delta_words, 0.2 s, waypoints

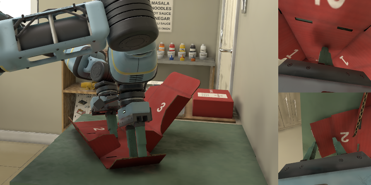R 9 348 921, 14 91 -38, -34 41 85, 52. L -64 374 1138, 19 84 -51, 94 -2 34, 0. Base. Camera 1192, 1 20 98, 100 -4 0

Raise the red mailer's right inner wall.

R right 2 down 4 near 2 tipaway 11 tipleft 5 close 3 L left 5 down 15 near 2 ccw 1 tipleft 2 open 1 B500500500
